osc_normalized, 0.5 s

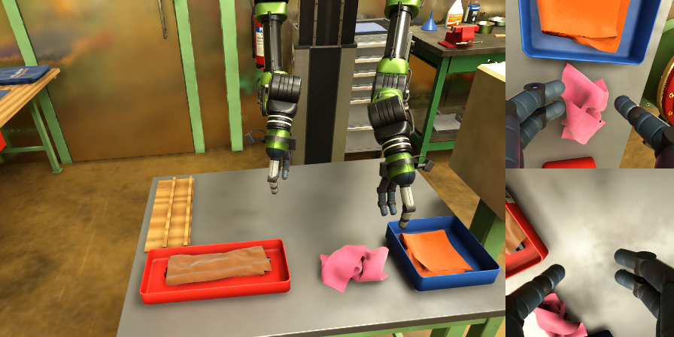R 647 -206 1003, 0 0 -100, -97 26 0, 49, tips 0 -34 145, 12 33 147, -12 33 146. L 771 64 986, 23 3 -97, 96 15 24, 50, tips 0 34 146, 12 -33 147, -12 -33 147. Base. Camera 1450 -227 1560, -84 -4 -54, -3 100 -4

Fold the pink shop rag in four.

[0.000, -0.039, -0.008, 0.010, 0.000, 0.000, 0.21, 0.000, 0.000, 0.000, 0.000, 0.000, 0.000, 0.000, 0.000, 0.000, 0.000, -0.038, 0.002, 0.010, 0.000, 0.000, 0.21, 0.000, 0.000, 0.000, 0.000, 0.000, 0.000, 0.000, 0.000, 0.000, 0.000, -0.665, -0.003]
